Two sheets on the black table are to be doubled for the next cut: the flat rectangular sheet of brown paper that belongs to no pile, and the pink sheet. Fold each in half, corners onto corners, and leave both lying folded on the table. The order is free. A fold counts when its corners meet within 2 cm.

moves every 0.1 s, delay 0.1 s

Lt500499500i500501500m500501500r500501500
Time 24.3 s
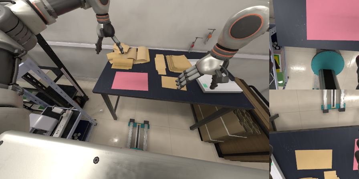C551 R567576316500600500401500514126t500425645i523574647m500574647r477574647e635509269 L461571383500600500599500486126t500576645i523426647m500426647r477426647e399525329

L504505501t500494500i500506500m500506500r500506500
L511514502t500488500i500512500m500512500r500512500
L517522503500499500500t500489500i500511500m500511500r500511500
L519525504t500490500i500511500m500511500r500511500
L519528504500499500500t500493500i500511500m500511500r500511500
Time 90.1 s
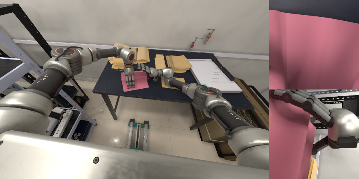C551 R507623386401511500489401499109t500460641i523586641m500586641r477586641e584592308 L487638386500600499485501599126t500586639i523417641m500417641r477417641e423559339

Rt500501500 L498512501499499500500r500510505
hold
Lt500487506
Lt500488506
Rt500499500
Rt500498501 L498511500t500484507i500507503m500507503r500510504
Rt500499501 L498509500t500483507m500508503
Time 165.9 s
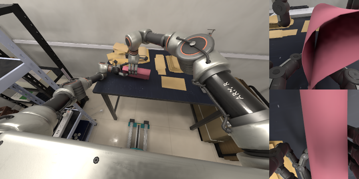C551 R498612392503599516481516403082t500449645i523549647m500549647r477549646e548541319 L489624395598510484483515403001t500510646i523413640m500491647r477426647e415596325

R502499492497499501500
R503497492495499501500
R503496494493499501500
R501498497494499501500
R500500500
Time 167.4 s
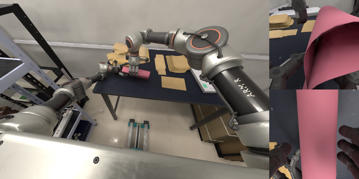C551 R499612386503599517482517403067t500457645i523543646m500542647r477542646e554536319 L489624395598510484483515403001t500510646i523413640m500491647r477426647e415596325

R500502500t500508500i500488500m500488500r500488500
R500501501500500500500t500512500i500488500m500488500r500488500
R500501501t500512500i500488500m500490500r500489500
Rt500512500i500495500m500494500r500495500
Rt500506499i500494499m500495499r500496500
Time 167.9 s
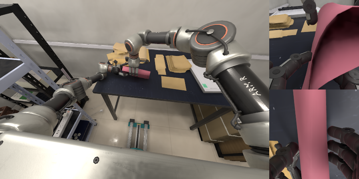C551 R499613385504598521483521404038t500469646i523526647m500524647r477523647e556533319 L489624395598510484483515403001t500510645i523413640m500491647r477426647e415596325

Rt500507499
Rt500507498m500496499r500497500
Rt500518494i500491498m500491498r500492498
Rt500526490i500487496m500487496r500488496
Rt500521492
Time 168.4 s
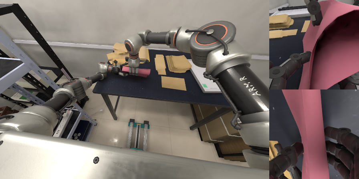C551 R499613385504598521483521404026t500477644i523522646m500520646r477519646e556533319 L489624395598510484483515403001t500510646i523413640m500491647r477426647e415596325

Rt500511496i500493498m500493498r500494498
Rt500503500i500496500m500496500r500498501
Rt500499501i500498500m500498500r500500501
Rt500498502i500498501m500498501r500501501
Rt500497501m500498500
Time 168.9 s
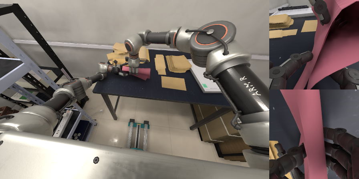C551 R499612385504598521483521404011t500487642i523517645m500515646r477513645e556533319 L489624395598510484483515403002t500511646i523413640m500491647r477426647e415596325

Rt500498501i500499500m500499500
Rt500498501
Ri500499500m500499500r500501501
Ri500499500
Rt500500501m500499500
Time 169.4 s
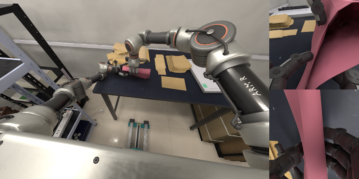C551 R499612385504598521483521404017t500481644i523518646m500516646r477515646e556533319 L489624395598510484483515403001t500511646i523413640m500491647r477426647e415596325

hold
R500501503499500500500i500499500m500499500 L500503500500500502500
R501500508497500501500 L500502500500500507500
R501499510495500501500 L499500501501500509500
R501498509494500501500
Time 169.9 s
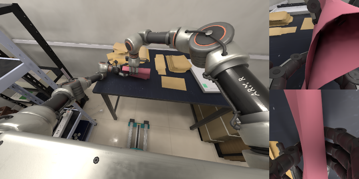C552 R499612385503598519483519403020t500479645i523518647m500517647r477516647e555535319 L489625394598515484482514403001t500510646i523413640m500492647r477426647e412595325

R501497509495500501500 L500499500
R501498510495500501500
R501499508496500501500r500499500
Ri500499500m500498500
R500500501
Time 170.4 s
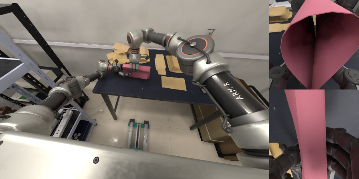C552 R500611390501600509483509402019t500480645i523518647m500516647r477516647e548543319 L489625395597519484482514403001t500510646i523413640m500491647r477426647e411593325

hold
Ri500499500
hold
hold
R500499499t500502499
hold
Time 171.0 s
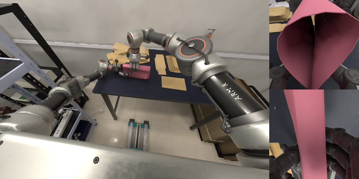C551 R499611391501600509483509402018t500480645i523517647m500515647r477515647e548543319 L489625395597519484481514403001t500510646i523413640m500491647r477426647e411593325

hold
hold
Lt500511499m500491499
hold
Lm500490500
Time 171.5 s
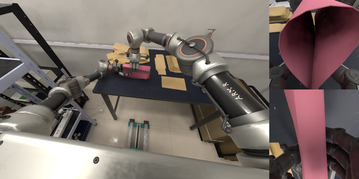C551 R499611390501600509483509402017t500480645i523517647m500515647r477515647e548542319 L489625395597519484481514403012t500516645i523413640m500486646r477426647e411593325

Lt500505500
hold
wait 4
Rt500498500i500503500m500502500r500502500
Rt500486501i500515501m500516501r500516501
Rt500472501i500529501m500528501r500529501
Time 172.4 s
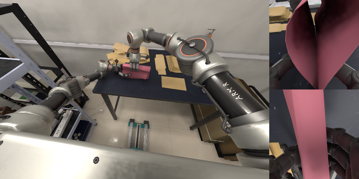C551 R499611390501600509483509402019t500479645i523518647m500517647r477516647e548542319 L489625395597519484481514403022t500521645i523413640m500481646r477426647e411593325

Rt500470500i500529500m500525501
Ri500521498m500523498r500523498
Ri500511498r500513498
hold
hold
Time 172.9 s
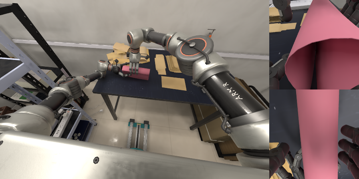C551 R499611390501600509483509402080t500450646i523549647m500548647r477548647e548542319 L489625395597519484481514403023t500521645i523413640m500480647r477426647e411593325

hold
hold
hold
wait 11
R498500500498500500500
R495498501496500500500
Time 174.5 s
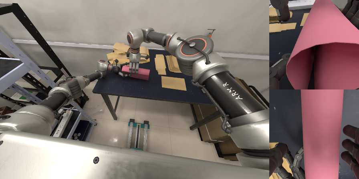C551 R499611390501600508483508402086t500448645i523551646m500551646r477551646e547543319 L489625395597519484481514403023t500521645i523413640m500480647r477426647e411593325

R493498502495500500500
R493498502495500501500
R495499500497500501500
R498500499499500500500
hold
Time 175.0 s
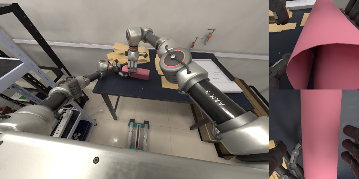C551 R496610391500600501483501402086t500448645i523551646m500551646r477551646e536551316 L489625395597519484481514403023t500521645i523413640m500480647r477426647e411593325

hold
hold
hold
R504503501501503499500t500504500i500497500m500497500r500497500
R507506501503505499500t500510500i500491500m500491500r500491500
R506504500t500513500i500487500m500487500r500487500
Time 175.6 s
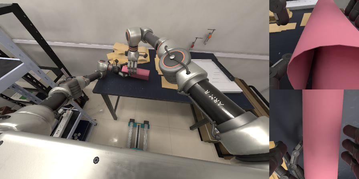C551 R498611391501600502480502402083t500449645i523550646m500550646r477550646e539549318 L489625395597519484481514403023t500521645i523413640m500480647r477426647e411593325

Rt500509500i500488500m500488500r500487500
Rt500506500i500488500m500488500r500488500
R499500500i500495500m500495500r500495500
Rt500504499i500495500m500495500r500495500
Rt500505499i500496500m500496500r500496500
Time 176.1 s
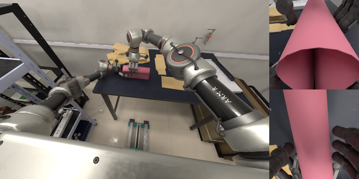C551 R498612391501600503478504402057t500460645i523534646m500534646r477535646e541548318 L489625395597519484481514403023t500521645i523413640m500480647r477426647e411593325

Rt500505500
Rt500505500i500498500m500498500
Rt500502500r500499500
Rt500513498i500493499m500493499r500493499
Rt500521495i500488498m500488498r500488498
